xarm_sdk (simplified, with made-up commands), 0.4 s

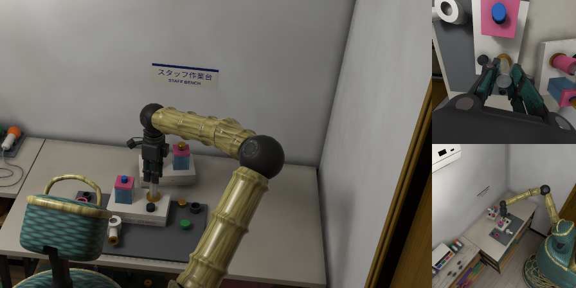R 757 -139 161, 1 0 -100, 97 -24 1, 25. Camera -860 -258 1481, 81 -4 -59, 0 -100 7
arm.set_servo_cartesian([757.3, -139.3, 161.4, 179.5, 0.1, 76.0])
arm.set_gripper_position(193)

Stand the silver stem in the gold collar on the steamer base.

arm.set_servo_cartesian([757.5, -139.7, 160.2, 179.4, 0.1, 75.9])
arm.set_gripper_position(300)
